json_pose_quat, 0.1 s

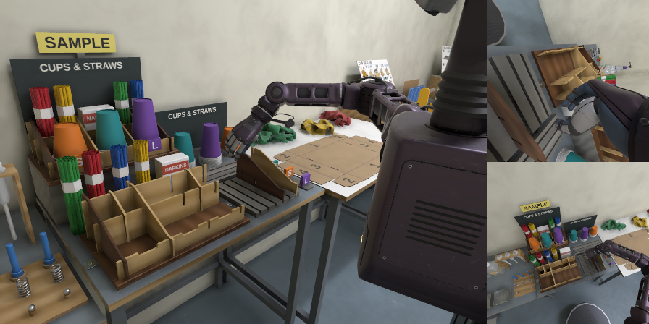R 510 -310 116, 42 -14 -90, 11 99 -10, 26, tips 13 20 104, 18 59 105, 3 59 105, -11 59 102, -23 61 92. Base. Camera 116 448 452, 41 -82 -39, -88 -47 5
{"arm": {"position": [0.510, -0.310, 0.116], "rotation": [0.217, 0.041, 0.973, -0.060], "gripper": 0.026, "thumb": [0.013, 0.020, 0.104], "index": [0.018, 0.059, 0.105], "middle": [0.003, 0.059, 0.105], "ring": [-0.011, 0.059, 0.102], "little": [-0.023, 0.061, 0.092]}, "base": [0.000, 0.000, 0.000]}

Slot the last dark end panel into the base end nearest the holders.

{"arm": {"position": [0.492, -0.352, 0.110], "rotation": [0.217, 0.040, 0.973, -0.061], "middle": [0.003, 0.058, 0.105]}}
